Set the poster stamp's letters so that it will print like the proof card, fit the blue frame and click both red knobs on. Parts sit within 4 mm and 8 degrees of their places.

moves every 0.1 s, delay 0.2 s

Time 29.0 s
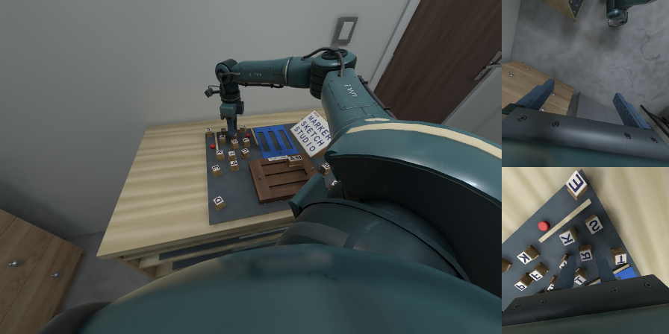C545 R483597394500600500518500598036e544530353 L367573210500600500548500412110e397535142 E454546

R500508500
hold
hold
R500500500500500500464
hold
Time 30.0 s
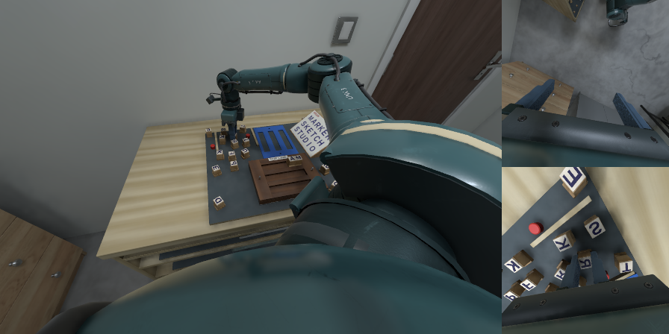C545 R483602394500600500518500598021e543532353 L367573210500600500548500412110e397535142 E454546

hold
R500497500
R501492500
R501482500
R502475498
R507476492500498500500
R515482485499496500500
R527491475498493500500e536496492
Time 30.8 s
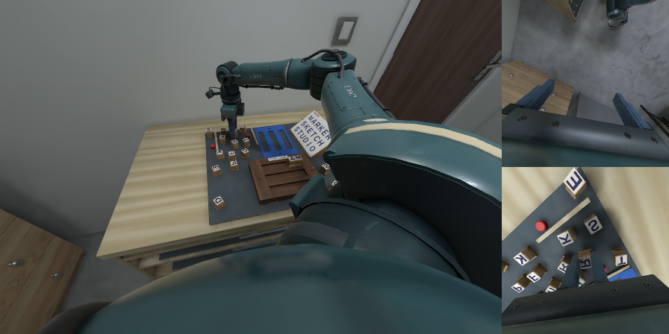C545 R483596393500600500518500598021e545530353 L367573210500600500548500412110e397535142 E454546

R536497465497491500500
R543500458496489500500
R545501456495489500500
R546501456495489500500
R545501457496489499500
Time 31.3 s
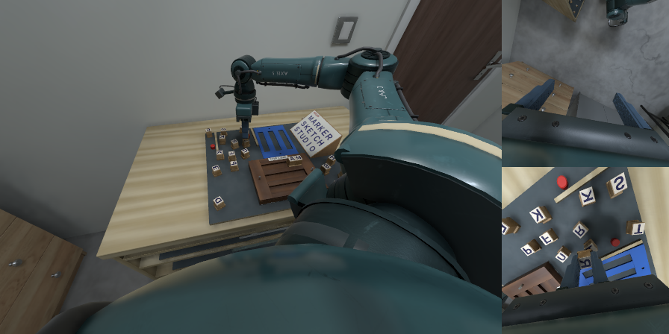C545 R495591381500600498507502600021e565530347 L367573210500600500548500412110e397535142 E454546

R544501457496489499500
R542502458496489499500
R534503467497491499500
R525503477497494499500
R513502488498497499500
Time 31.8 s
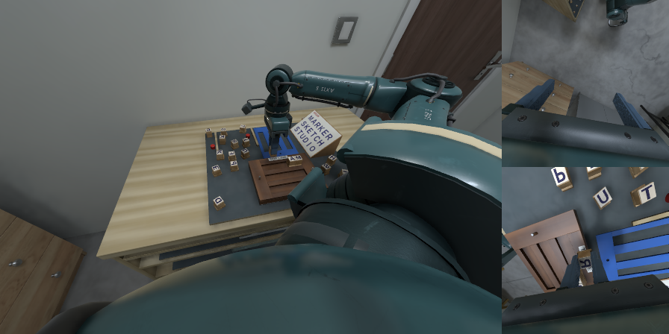C545 R520591356501600491485509598021e589538332 L367573210500600500548500412110e397535142 E454546

R505501496
hold
hold
R500500500
hold
hold
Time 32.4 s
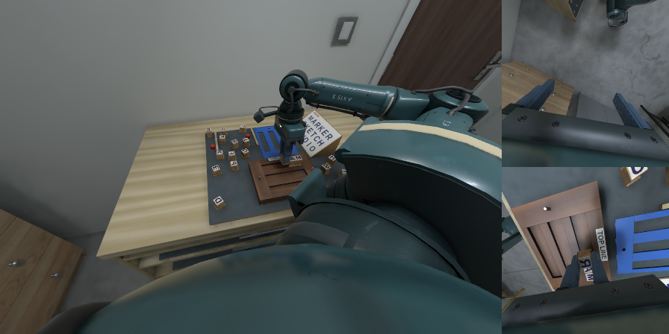C545 R527592350503599488480512597021e594540326 L367573210500600500548500412110e397535142 E454546

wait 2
R501503500499500501500
R502505501
R502507501
R501507501
R500505501
R499503501501500500500
R499504501506500501500e503506495
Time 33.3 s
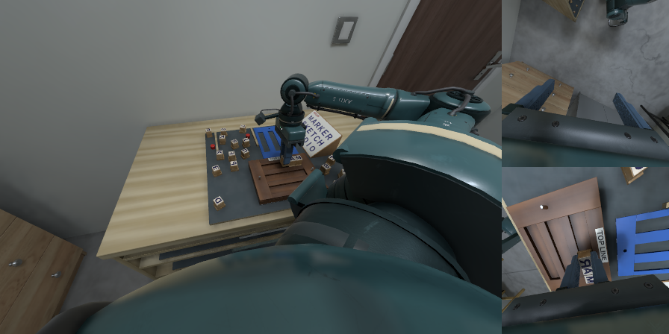C545 R528594350502599487480513597021e595541326 L367573210500600500548500412110e397535142 E454546

R500505500510500502500
R502504500509500502500
R503503501505500501500
hold
hold
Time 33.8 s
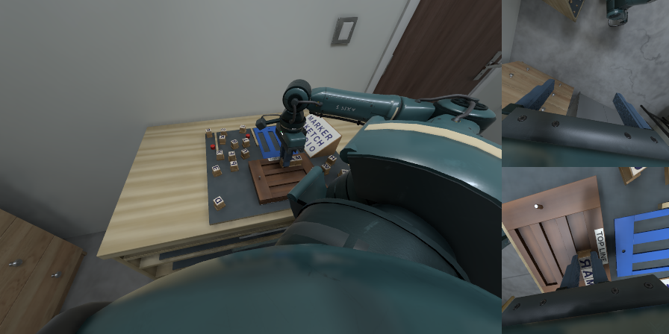C545 R528596350500600498479502598021e597543323 L367574210500600500548500412110e397535142 E454546

R501500501500500500510
hold
hold
hold
hold
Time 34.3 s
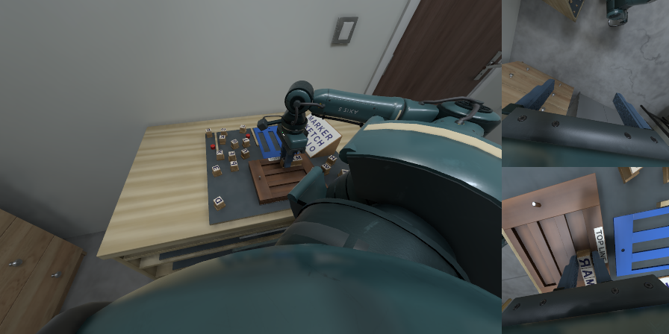C545 R528597350499600499479501598031e598543321 L367574210500600500548500412110e397535142 E454546

hold
R500497499500500500505
R500492499
R500486500
R497483502
R488486508500501500500
R477493516500503500500
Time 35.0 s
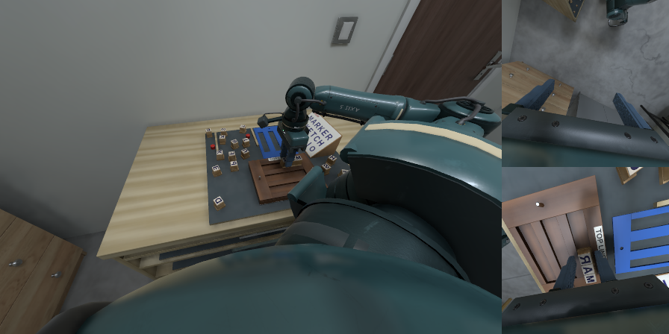C545 R528594350499600499479501598036e598543321 L367574210500600500548500412110e397535142 E454546

R463498525500504500500
R452499532500504500500
R446499536500505500500
R445499537500505500500e445478535
R446500537501505500500e443480529
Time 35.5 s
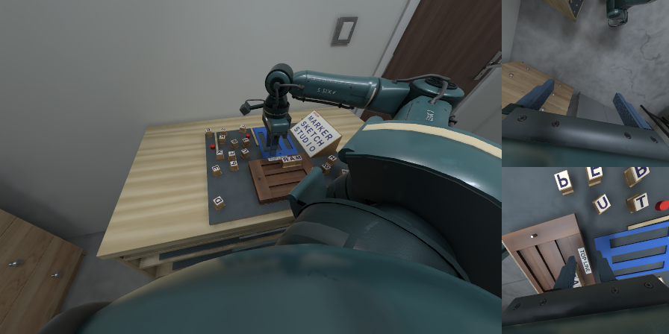C545 R517590358499600499484501599036e585536336 L367574210500600500548500412110e397535142 E454546

R446499538501505500500
R446501536501506501500
R448503535501505501500
R458508529501504500500
R469511522501503500500
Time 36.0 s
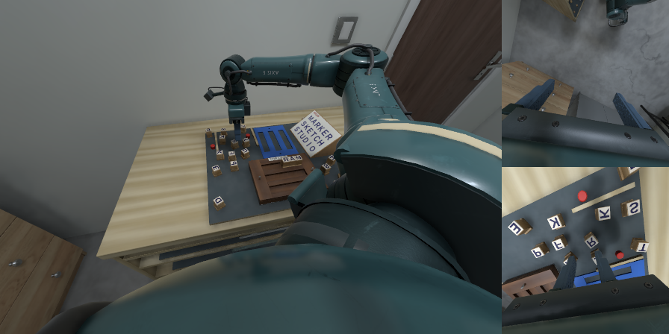C545 R486590380500600499494501600036e554527351 L367574210500600500548500412110e397535142 E454546

R483510512
R494506505
hold
hold
hold
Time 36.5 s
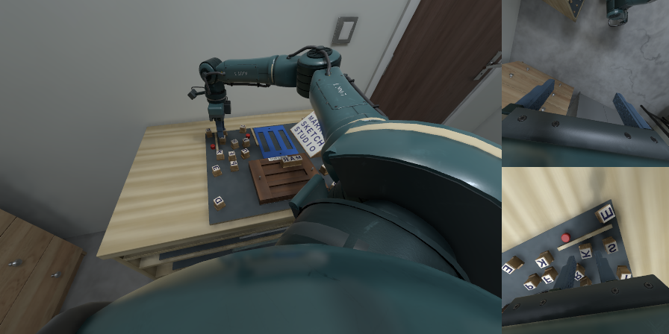C545 R472594389500600500499500600036e536529353 L367574210500600500548500412110e397535142 E454546

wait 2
R500507500
R499513501500501500500
R499517501
R500516500
R501512500
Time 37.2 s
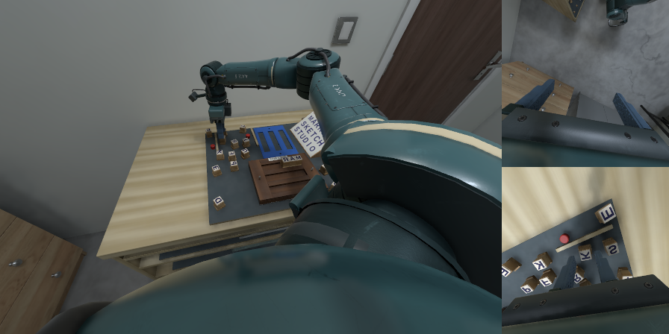C545 R472597390500600500499500600036e536530353 L367574210500600500548500412110e397535142 E454546

R500508500
hold
R500501500
R500500500500500500464
hold
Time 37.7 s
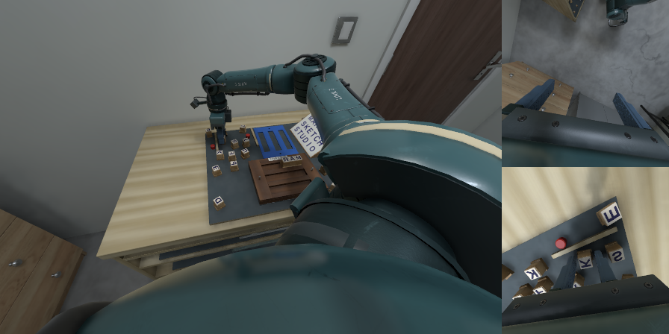C545 R471602389500600500499500600036e535532353 L367574210500600500548500412110e397535142 E454546

R500500500
hold
hold
hold
hold
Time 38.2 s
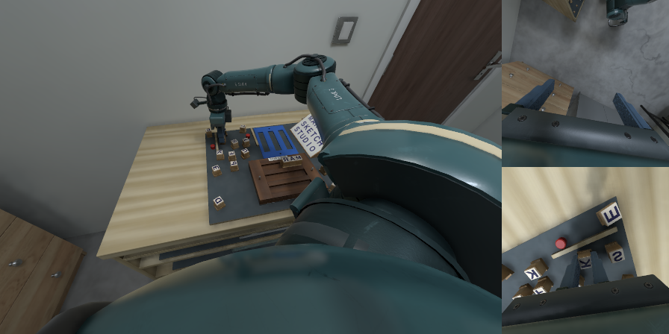C545 R471602389500600500499500600021e535532353 L367574210500600500548500412110e397535142 E454546

hold
R500496500
R500491500
R500481500e502490499
R502475498e504487499
R509476492499499500500e514487498
R519483485498498500500e525493498
R531492476498497500500e539499496
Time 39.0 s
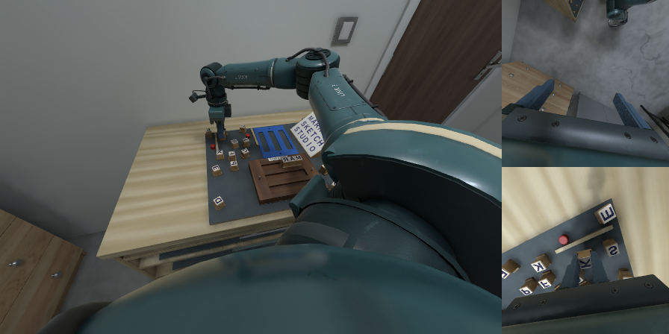C545 R472595389500600500499500600021e537529353 L367574210500600500548500412110e397535142 E454546

R542498467497495500500e551502492
R548500462496494500500
R549501461496494499500
R550501460496494499500
R550501460496494499500
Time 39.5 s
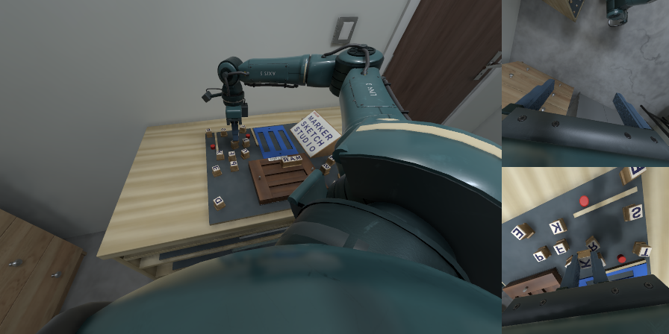C545 R489591375500600496492504600021e558528350 L367574210500600500548500412110e397535142 E454546

R550501460496495499500
R548502462496495499500
R538502470496496499500
R527502479497497499500
R514502489498498499500
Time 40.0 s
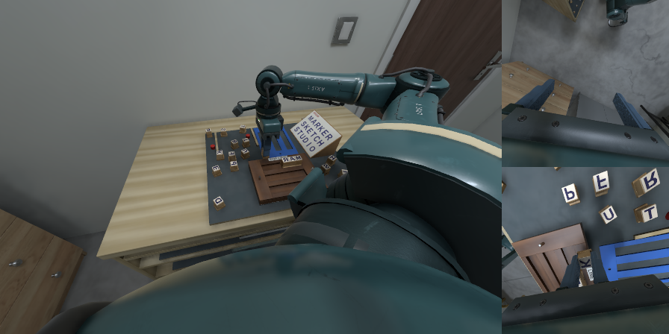C545 R514591355501600491483509598021e585536336 L367574210500600500548500412110e397535142 E454546

R506501495
hold
R500500500
hold
hold
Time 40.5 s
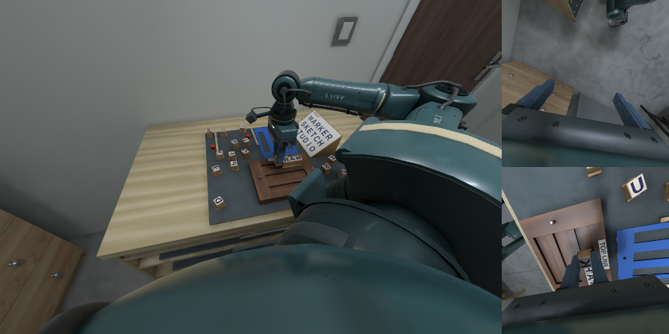C545 R522592348502599488480512597021e591539330 L367574210500600500548500412110e397535142 E454546

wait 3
R501503501
R502506501
R502508501
R501508500
R500505501
R500503502501500500500
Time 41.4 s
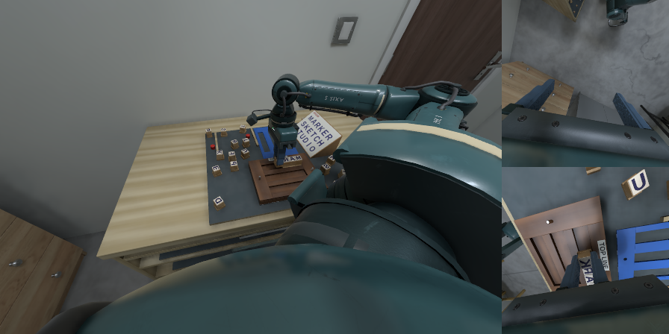C545 R522594349502599488480512597021e591539329 L367574210500600500548500412110e397535142 E454546

R500503501506500502500
R501505500510500503500
R502504500509500502500e508506490
R502503501e504506495
R502501501501500500500
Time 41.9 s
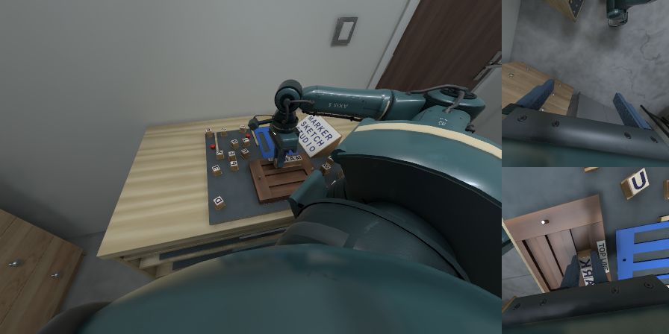C545 R523596349499600497479503598021e593540327 L367574210500600500548500412110e397535142 E454546

hold
hold
R501501501501500500510
hold
hold
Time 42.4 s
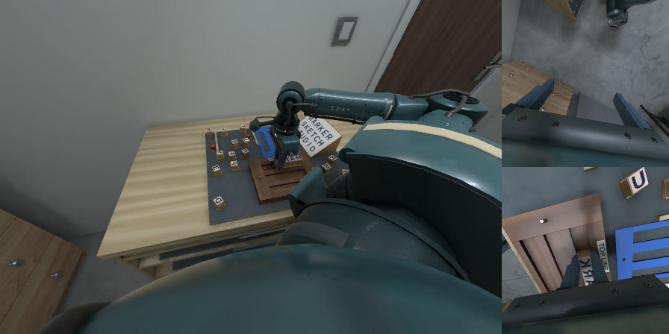C545 R523597349499600499479501598021e595541326 L367574210500600500548500412110e398535142 E454546

hold
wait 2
R500496500500500500505
R500491500
R499485500
R497482501
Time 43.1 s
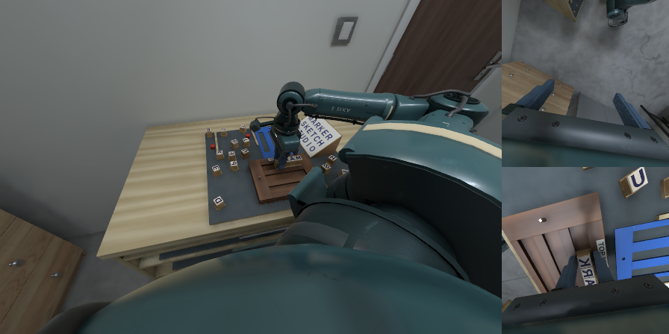C545 R523596349499600500479500598035e595542325 L367574210500600500548500412110e397535142 E454546

R488486509
R476493518499499500500
R462498529499498500500
R452500536500497500500
R448500540501497500500
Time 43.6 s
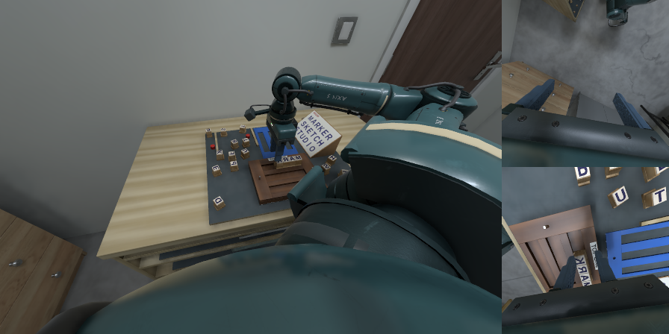C545 R518590353499600499479500598036e590539331 L367574210500600500548500412110e397535142 E454546

R446499541501497500500e442479531
R446499541501496500500
R446499541501496500500
R447501540500497500500
R447500541501497501500
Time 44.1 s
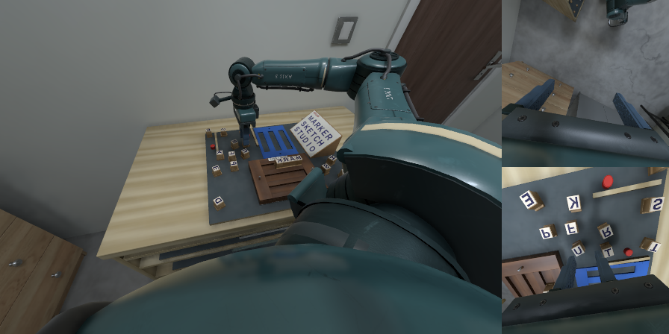C545 R495590371500600499474501597036e562528348 L367574210500600500548500412110e397535142 E454546

R450501538501497501500
R454502535501497500500
R461506531501498500500
R468510526501498500500
R479511518
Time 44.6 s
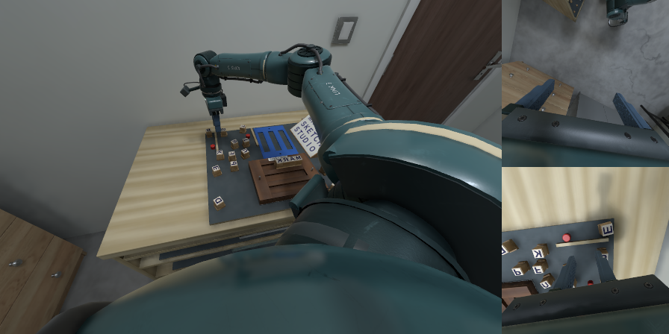C545 R468590392500600499469501595036e527529353 L367574210500600500548500412110e397535142 E454546

R490508509
R498504503
R501502501
hold
hold
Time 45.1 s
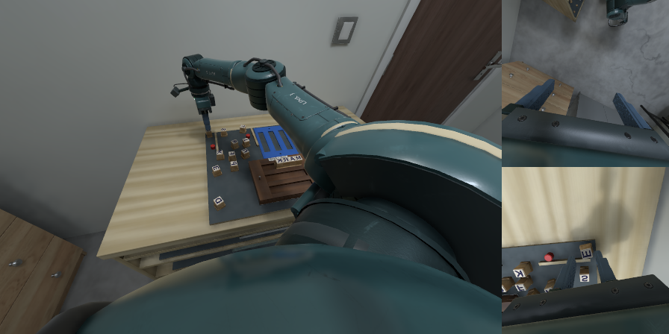C545 R455594401500600500467500594036e508534349 L367574210500600500548500412110e397535142 E454546

hold
R499506502
R499513503500499500500
R499517501
R500516500
R500512500
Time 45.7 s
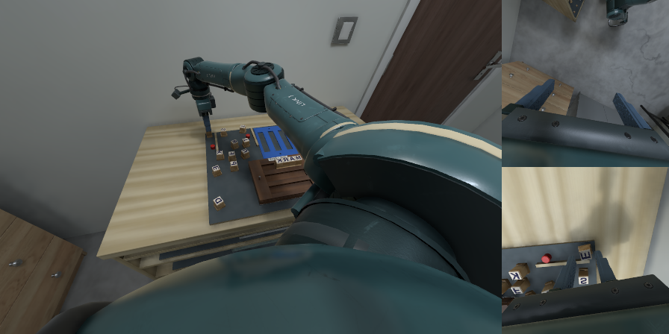C545 R455596402500600500466500594036e507535348 L367574210500600500548500412110e397535142 E454546

R499507501
R500503500
hold
R500500500
R500500500500500500464
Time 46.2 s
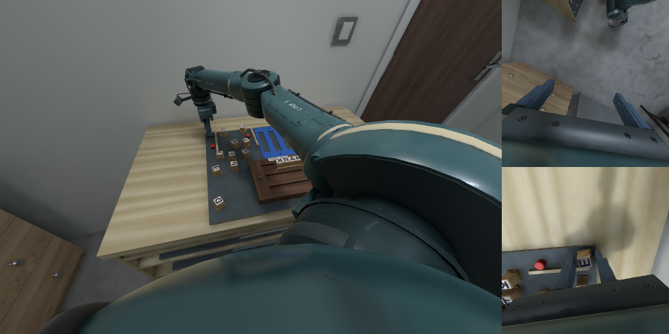C545 R455602402500600500466500594036e506538348 L367574210500600500548500412110e398535142 E454546

hold
hold
hold
hold
hold
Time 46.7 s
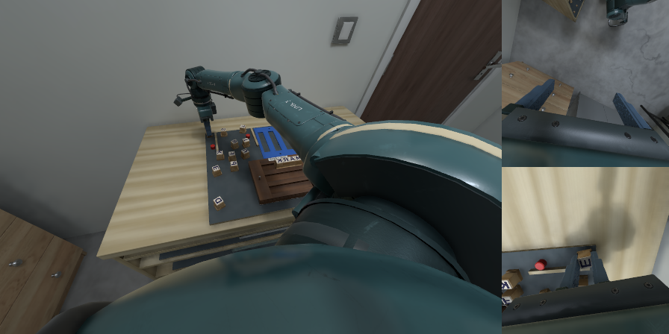C545 R455602402500600500466500594021e506538348 L367574210500600500548500412110e397535142 E454546

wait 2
R500496500
R502491498
R510481492499501500500
R520474483499502500500
R531476474498502500500e560476511
R539484466498502499500
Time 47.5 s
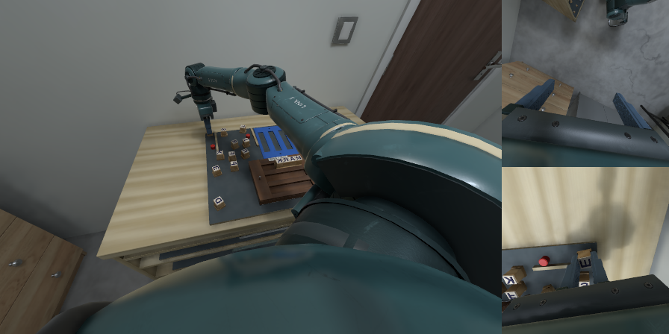C545 R457599401500600500466500594021e511535350 L367574210500600500548500412110e398535142 E454546

R544492461497503499500
R547497459497503499500
R550500457496503499500
R550501456496504499500
R549501456496504499500
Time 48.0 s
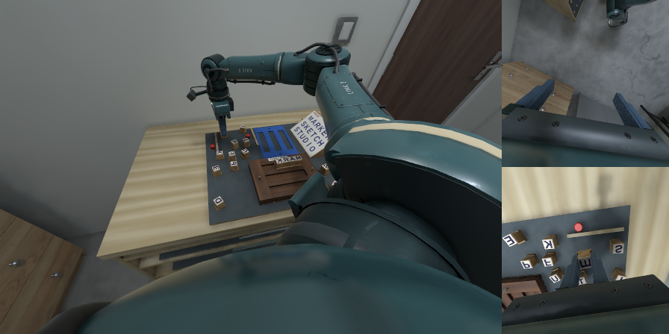C545 R477591383501600497470503595021e543528353 L367574210500600500548500412110e397535142 E454546

R549501456496503498500
R550501457497503498500
R548501458497503499500
R541502464497503499500
R532502472497502499500
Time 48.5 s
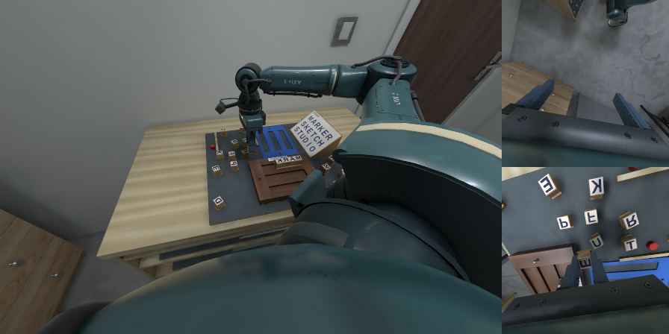C545 R500591362502600492476508597021e573533343 L367574210500600500548500412110e397535142 E454546

R519502484498501499500
R508502493
hold
hold
hold
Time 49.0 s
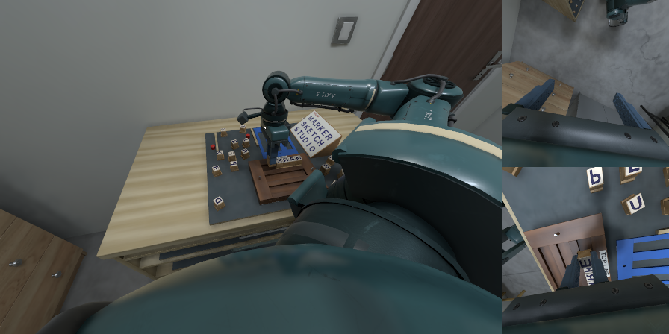C545 R516592347502599488479512597021e587537334 L367574210500600500548500412110e397535142 E454546

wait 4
R502503501499501500500
R503506501
R502508501
R500507500
R500505501
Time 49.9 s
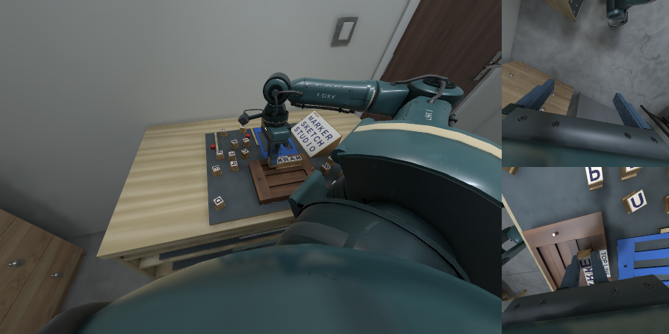C545 R517593348502599487480513597021e587537333 L367574210500600500548500412110e397535142 E454546

R500503502501500501500
R500503501506500502500
R500505500511500502500
R502504500509500502500
R503503501504500501500
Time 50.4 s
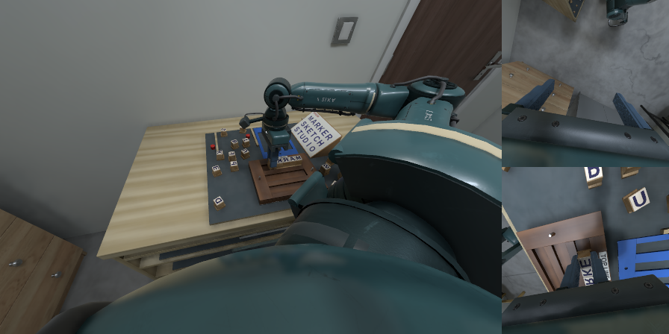C545 R517596348501600490480510597021e588538333 L367574210500600500548500412110e397535142 E454546

hold
hold
R501501501500500500510
hold
hold
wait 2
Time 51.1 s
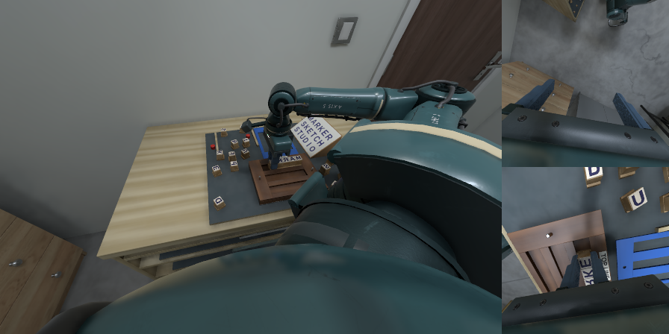C545 R518597348499600499480501598021e591539330 L367574210500600500548500412110e398535142 E454546

hold
hold
hold
R500497500500500500505
R500493500
R500486500
